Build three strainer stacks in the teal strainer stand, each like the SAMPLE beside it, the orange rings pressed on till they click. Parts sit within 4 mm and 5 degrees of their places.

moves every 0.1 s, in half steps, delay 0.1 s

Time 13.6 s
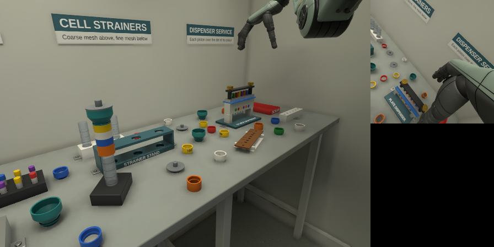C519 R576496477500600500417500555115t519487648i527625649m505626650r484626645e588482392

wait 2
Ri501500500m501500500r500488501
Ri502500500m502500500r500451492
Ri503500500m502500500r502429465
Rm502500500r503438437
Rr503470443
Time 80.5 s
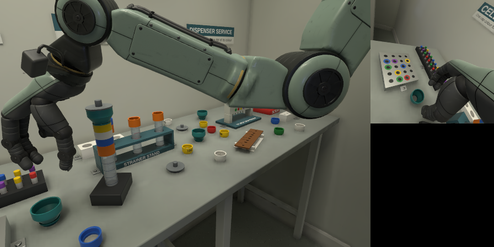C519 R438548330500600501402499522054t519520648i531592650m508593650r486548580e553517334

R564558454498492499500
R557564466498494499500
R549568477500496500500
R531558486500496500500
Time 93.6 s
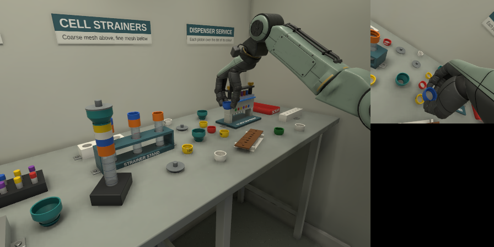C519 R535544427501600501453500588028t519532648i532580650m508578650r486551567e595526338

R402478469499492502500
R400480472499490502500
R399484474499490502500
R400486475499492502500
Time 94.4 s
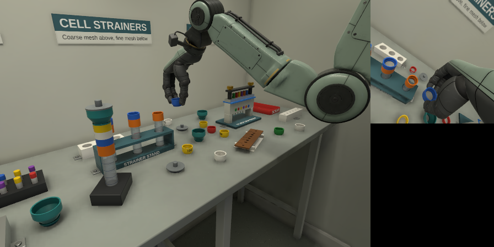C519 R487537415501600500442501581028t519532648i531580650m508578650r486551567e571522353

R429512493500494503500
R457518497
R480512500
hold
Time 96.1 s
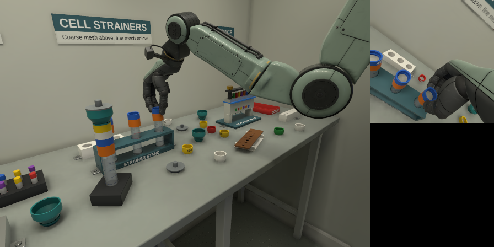C519 R476544414500600500439500580028t519531648i531579650m508578649r486552567e567521354

R500500500t500501500i500499500m500499500
Rt500499500i500501500m500501500
R500498500
R500494500t500499500i500501500m500502500
R500488500i500501500
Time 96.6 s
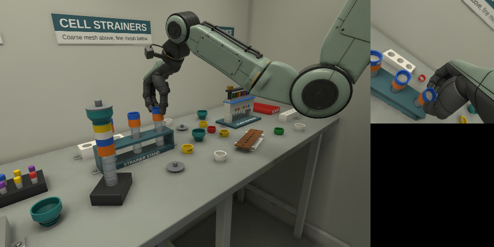C519 R476543414500600500439500580032t519529649i531581650m508579649r486552567e567521354

R500478500t500495500i500505500m500506500r500500501
R503468502500498500500t500491500i499510500m500510500r500498505
R521468522502490497500t500490500i499511500m500512500r500497508
R538474545504482495500t500494500r500497508
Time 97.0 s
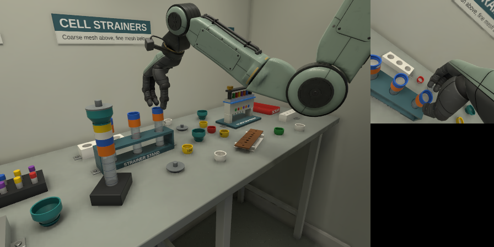C519 R478537416501600501437500577048t519521649i531590650m508589650r486550572e566520356

R539486567504474495500i500503500r500499506
R532500579505468494500r500500504
R520512582508468493500r500500503
R509518576508468493500
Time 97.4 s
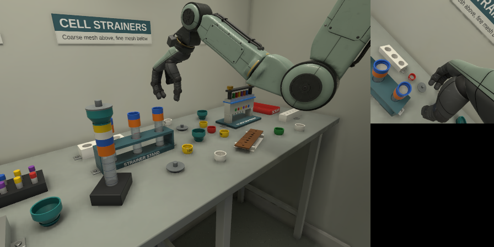C519 R485537433504600506421500561055t519519649i531593650m508593650r486549578e566519364

R503522571509468495500
R500526568511468496500
R496532566511468496500
R494536566510468497500
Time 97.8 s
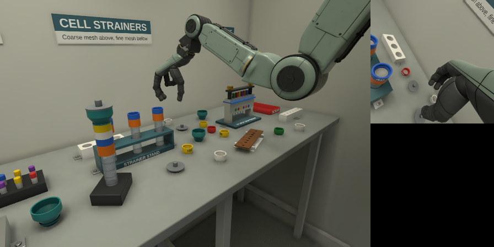C519 R485542447506599513409500542055t519519649i531593650m508593650r486548579e565516370

R490542568510468497500
R488546567512468497500
R486550566512470497500
R485554564511472499500
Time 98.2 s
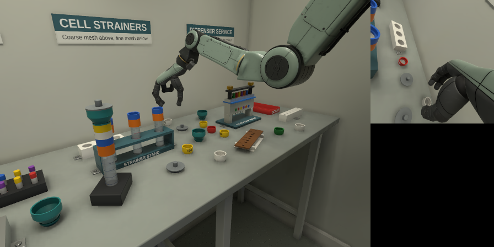C519 R482553464505597523401501516055t519519649i531593650m508593650r486548579e561509383

R484554556510478500500
R487552549509482502500
R488550541509484502500
R489544530506490502500
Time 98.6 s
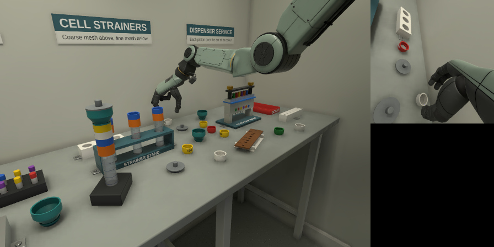C519 R479564476500596529400500500055t519519649i531593650m508593650r486548579e558501393

R494536518504494501500
R497522508
hold
hold
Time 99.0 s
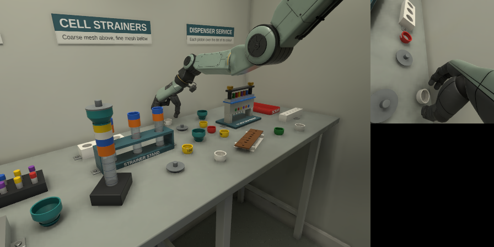C519 R478569479499595531400500497055t519519649i531593650m508593650r486548579e556498396

hold
R500514497t500502500i500498500m500499500
R501526498t500505500i500495500m500495500
R501528498t500509500i500491500m500492500
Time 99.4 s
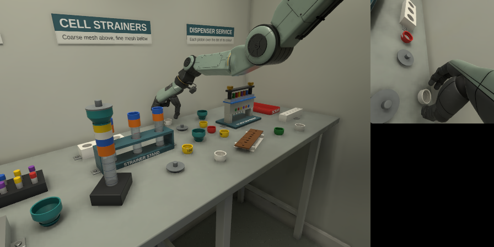C519 R478572478499595531400500497051t519520649i531591650m508591650r486548579e556498396

R500522500t500511500i500489500m500489500
R500512500t500511500i500489500m500489500
Rt500504500i500495500m500495500
Rt500499500i500499500m500499500
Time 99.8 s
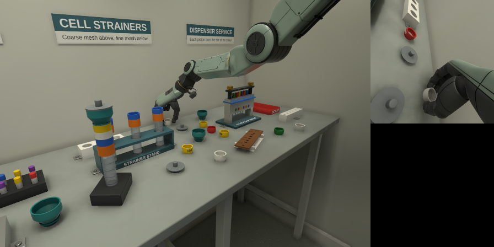C519 R478575478499595531400500497031t519530649i531581650m508580650r486548579e555497397

R501502498t501504499i500497499m500499499r500500499
Rt502511497i499494498m500496498r500500497
Rt502515496i499493498m500494498r500500496
R498496499i499493498
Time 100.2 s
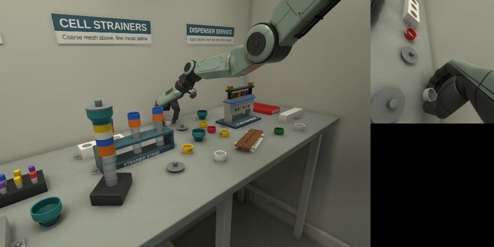C519 R478575478499595531400500497030t519531648i531580650m508580649r486548578e555497397

R498478493500498500500t501514497i499491498m500493498r500500497
R494458485r500500497
R491444470500496500500r500500497
R488438457i499492498m500494498r500501497
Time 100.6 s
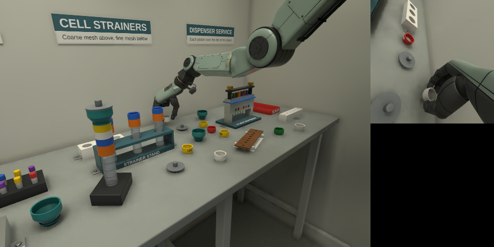C519 R477569476499595531400500496029t519531648i531580650m508579649r487548573e556500395

R485434445498496499500r500501497
R479432433498494499500
R478434424500496500500r500501497
R477438416500496500500
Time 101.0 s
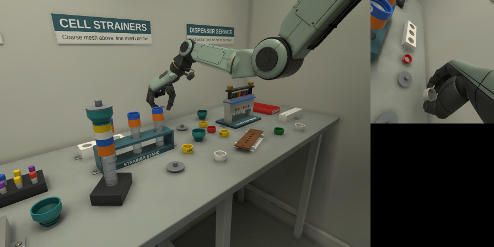C519 R474554462497595531400500492029t519531648i531579650m508579649r486549570e558506386

R477442413
R477448410r500502499
R473454408498502499500
R472456406
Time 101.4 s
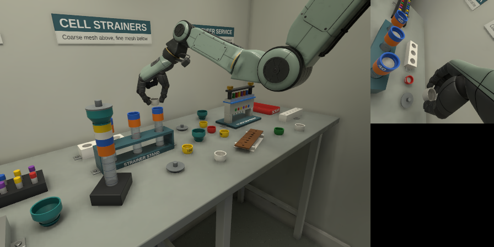C519 R469542443497595532400500491029t519531648i531579650m508579649r486551568e559512376

R469460404498504499500
R467466403498508499500
R467472403497508500500
R464476403499508502500
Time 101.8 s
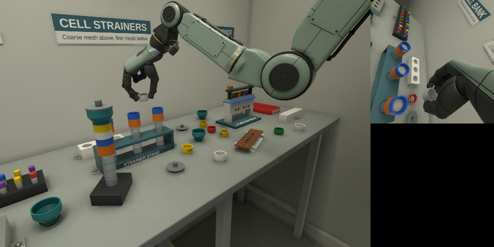C519 R462533421499595531400500496029t519531648i531579650m508579649r486552568e557515366

R459482404500510500500
R453490404498512499500
R447498409498512499500
R442510416500510500500
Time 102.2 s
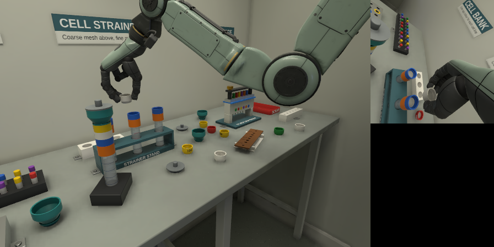C519 R453530400502595531400500505029t519531648i531579650m508579649r486552568e553515357

R448520436499508502500
R464528464499504502500
R481524485500502500500
R494512498
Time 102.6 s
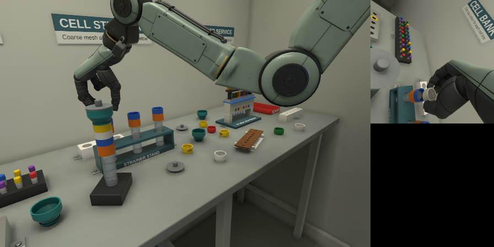C519 R443535387504595531401501510029t519531648i531579650m508579649r486552568e547514351

hold
hold
hold
R500508497
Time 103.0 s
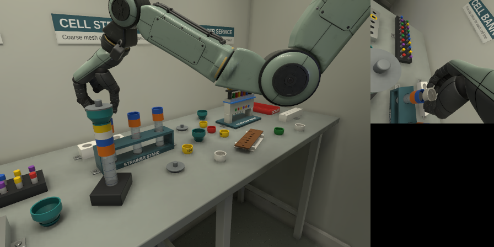C519 R443535388504595531401500510029t519531648i531579650m508579649r486552568e547514351

R500514497
R500516497
R498514499
R500512500
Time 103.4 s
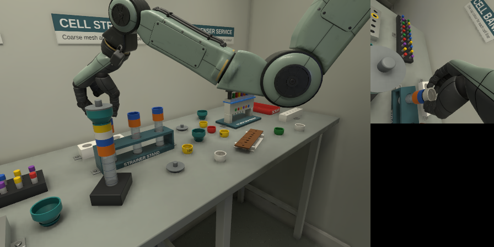C519 R442539387504595531401501510029t519531648i531579650m508579649r486552568e548514350

R502510501
hold
R500502500
hold
hold
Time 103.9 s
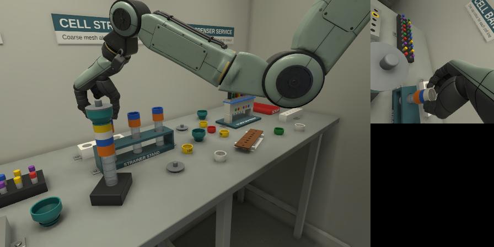C519 R442540387503595531401500510029t519531648i531579650m508579649r486552568e549514350

Rt501511498i499494499m500496499
R500500500t500504500i500498500m500499500
Rt500499500i500501500m500501500
R500498500
R500494500i500501500m500501500
R500488500t500499500i500501500m500501500
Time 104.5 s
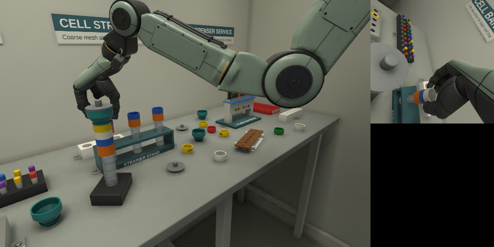C519 R443539387504595531401500510032t519529649i531581650m508580649r486552568e548514350

R500478500t500497500i500503500m500503500
R504466501t500493500i500508500m500508500r500498503
R522454502499500502500t500490500i500511500m500511500r500499506
R543452501496498502500t500489500i500512500m500512500r500499506
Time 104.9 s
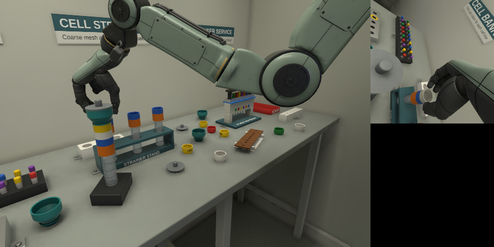C519 R443535387503595531401500510038t519526649i531584650m508584649r486552568e547514351

R572468503494494501500t500489500i499511500m500511500r500499507
R595488506493494499500t500494500r500499505
R602504506491494498500r500498505
R601514508491492498500i500501500
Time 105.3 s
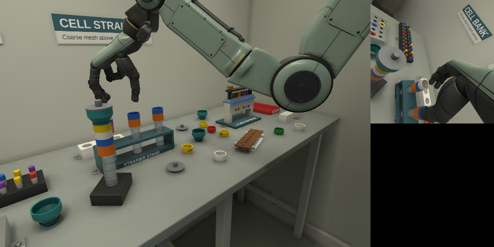C519 R460528388501596526400499506065t519514649i530598650m508598650r487550577e560519351

R602522509488492499500
R601526508488492499500
R599530510488492499500
R599534510488490499500
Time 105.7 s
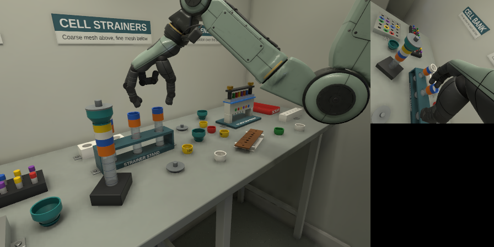C519 R479532389499598520400499500066t519514649i530599650m508599650r487548579e573523349

R595538509490490497500
R593544507490490497500
R591550508490490497500
R586556507490490497500
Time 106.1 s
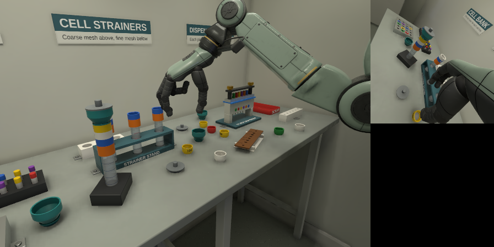C519 R501540391498599512400499493066t519514649i531599650m508599650r487548579e588526343

R580564505490492497500
R572570503490492497500
R556578501492492497500
R540580501494494498500
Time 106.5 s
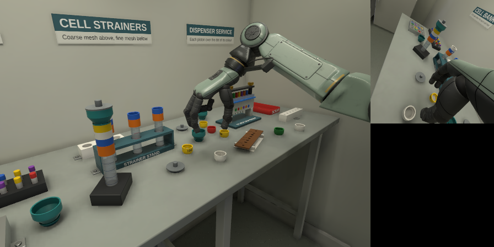C519 R519554392498600504401499485066t519514649i531599650m508599650r487548579e597526335

R524566501497496498500
R510546500498498499500
R503524500
hold
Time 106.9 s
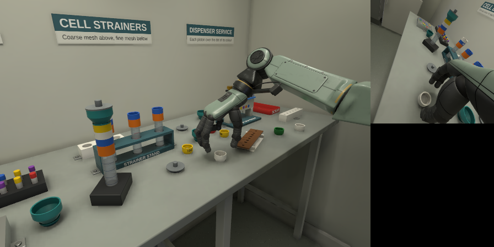C519 R525568391499600500402499482066t519514649i531599650m508599650r487548579e600526331

hold
hold
R499506502t501502500i500498500m500499500
R499514502t501506500i500495500m500495500
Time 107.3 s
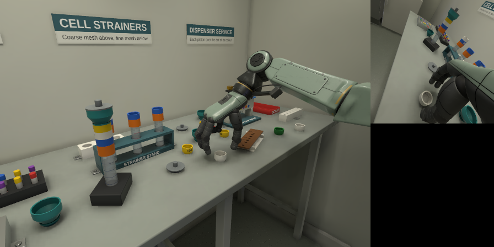C519 R525569392499600500402499482066t519514649i531599650m508599650r487548579e600526330

R500514500t500509500i500492500m500492500
R500514500t500511500i500490500m500489500
R500514500t500511500i500489500m500489500
R500512500t500510500i500489500m500489500
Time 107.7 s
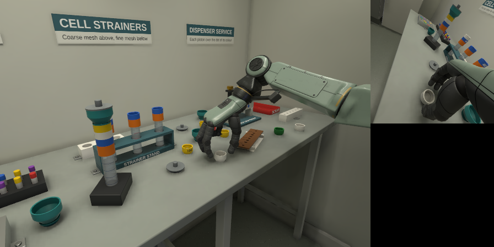C519 R525573392499600500402499482047t519523649i531590650m508589650r487548579e600526330

R500512500t500509500i500494500m500490500
R500510500t500502500i500494500m500495500
R501506498t500499500i500498500m500501500
Rt500504499i500495499m500499499r500500499
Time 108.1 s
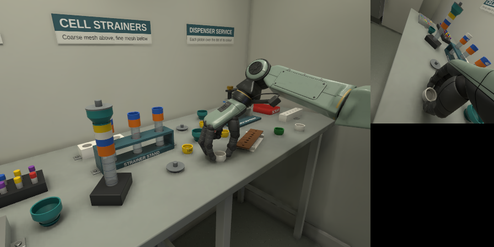C519 R525575392499600500402499482031t519530649i531581650m508580650r487548579e600526330

R500502500t501512497i499494498m500496498r500500496
Rt501511498i499495499m500496499
Rt501508498i499497499m500498499r500500496
Rt501508498i499495499m500498499r500500497
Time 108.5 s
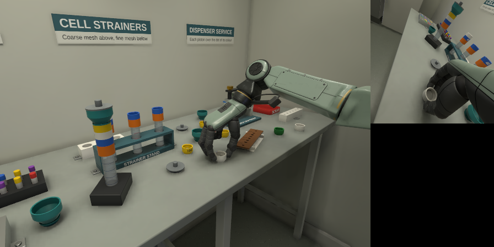C519 R525575392499600500402499482030t519531648i531581650m508579649r487548575e600526330

R500496500r500500497
R496480499500502497500t501510498i500493498m500495499r500501497
R489460501500506497500r500501497
R472442503500510500500
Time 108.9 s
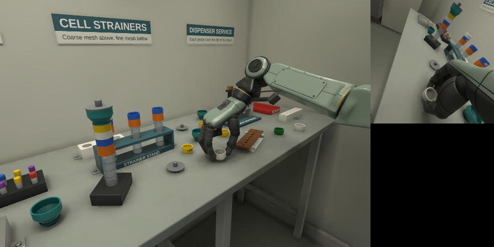C519 R524571392500600500401500484029t519531648i531580650m508579649r486549572e600526331

R455428505500514500500i499494499r500501497
R441424507500516500500
R433430508499518502500t502512498i499493499r500501498
R426436510499518502500t502513497i499492498m499495498r500501498
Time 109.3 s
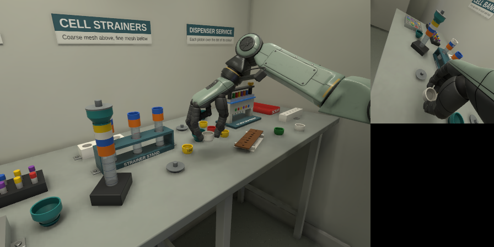C519 R511555393500600500400500497029t519531648i531580650m508579649r486550569e595526338

R422438512500516500500t502514497r500502499
R420442514500516500500
R418448517499514502500i498492498
R415452517500510503500t501510498i499494498m500497499
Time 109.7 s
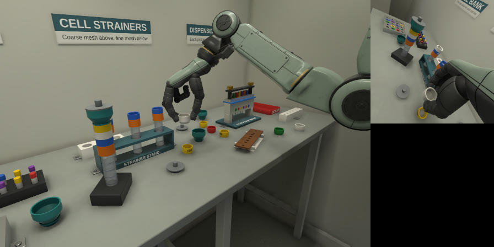C519 R496543395501600500400501508028t520531648i531580650m507578649r486552568e585526347

R414454516502508501500
R412460515500508500500
R409466515t502512497i499492498m500496499
R409480515500502503500t502514497m500495499
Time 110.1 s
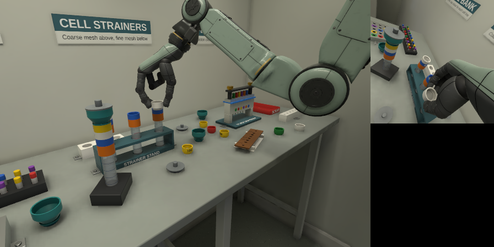C519 R473533399501600499401501514029t520531648i531580650m507579649r486552568e564519359

R414494512i498491498
R441512507502502501500
R470524502t501514497
R490520500
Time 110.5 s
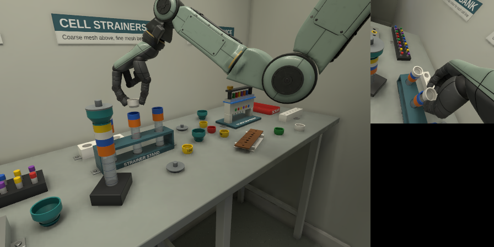C519 R460534401501600500401501515028t520531648i531580650m507578649r486552568e556515362

hold
Rt501509498i499493499m501497499
hold
hold
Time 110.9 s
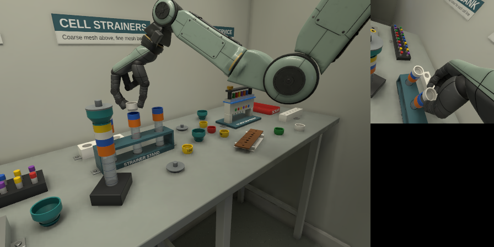C519 R459535401500600500401500515029t520531648i531580650m508579649r486552568e556516361

R500506500
R502514501
R502516501
R500512500
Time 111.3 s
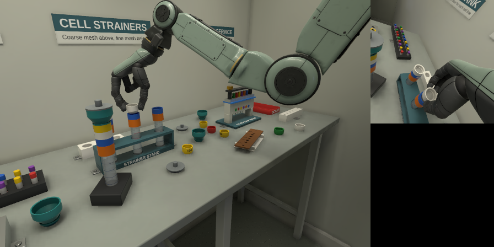C519 R459538401500600500401500515029t520531648i531580650m508579649r486552568e556516361

R500512500
R500512500
hold
Rt500511498i499493498
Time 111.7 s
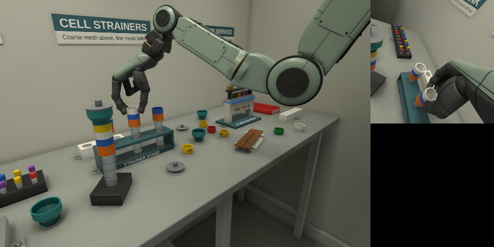C519 R459540401500600500401500515029t520531648i531580650m508579649r486552568e557516361

Rt501513497m500496498
Rt501514497i499492498m500495498
Rt501511498i499494499m500496499
Rt500504500i500498500m500499500
R500500500t500499500i500501500m500501500
R500500500m500501500
R500498500t500499500i500501500m500501500
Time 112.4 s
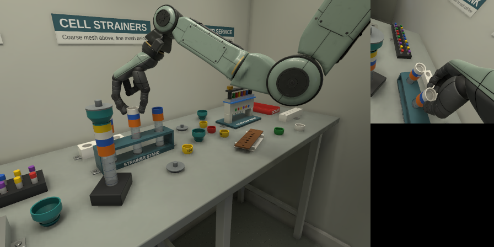C519 R459540401500600500401500515031t519529649i531581650m508579649r486552568e557516361

R500494500t500499500i500501500m500501500
R500488500t500497500i500503500m500504500
R503478500t500493499i500508499m500508500r500498503
R504466501t500491500i500510500m500511501r500497507
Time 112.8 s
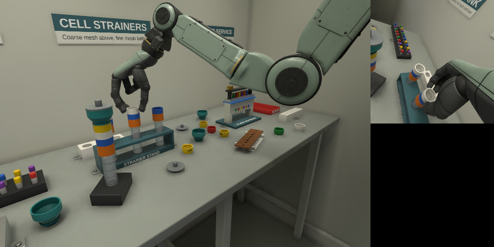C519 R459537401500600500401500515038t519526649i531584650m509583649r486552568e557516361

R522454502500502500500t500490500i500511500m500512501r500497508
R546450503500506500500t500490500i500510500m500512500r500498508
R573462507500508500500i500507500r500499505
R594480513500510500500t500496500r500500503
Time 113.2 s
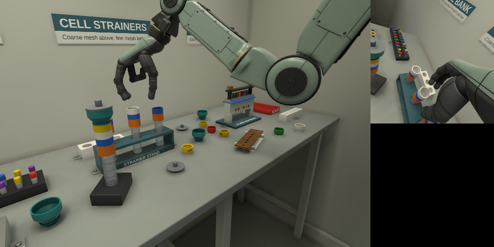C519 R466528402499600501402499518061t519516649i531596650m509596650r487548577e557516361

R602498516498510499500r500500502
R601508521498512499500
R601516524500512497500
R601520524500512497500
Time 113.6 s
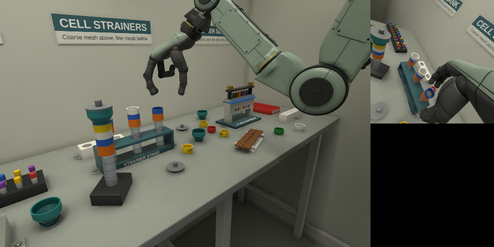C519 R488527406499600500404499527066t519513649i531598650m509599650r487548580e570521358

R600524525498514499500
R599526527498516499500
R599528527500516497500
R597530526500516497500
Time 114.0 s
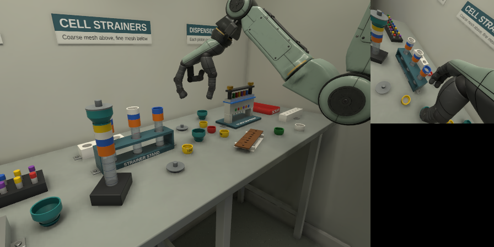C519 R513533412499600500408499539066t519513649i531598650m509599650r487548580e586525349

R596530527501516498500
R596532530501516498500
R595532529500516497500
R595532529500518497500
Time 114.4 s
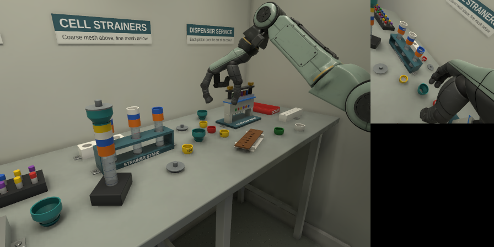C519 R532539418499600500412499548066t519513649i531598650m509599650r487548580e593526343

R593532530501518498500
R595534532501516498500
R595534532500516497500
R595534532500516497500
